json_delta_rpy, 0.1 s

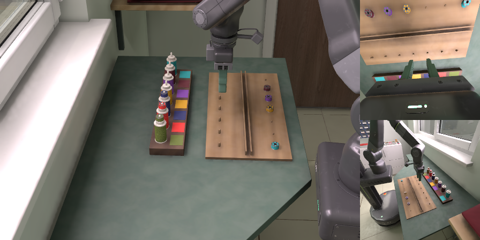R 425 -293 111, 0 0 -100, -11 99 0, 34. Camera 309 893 813, 16 -81 -57, -98 -18 -2

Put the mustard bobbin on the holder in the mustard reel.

{"arm": {"position": {"x": -20.8, "y": -6.1, "z": -7.8}}}
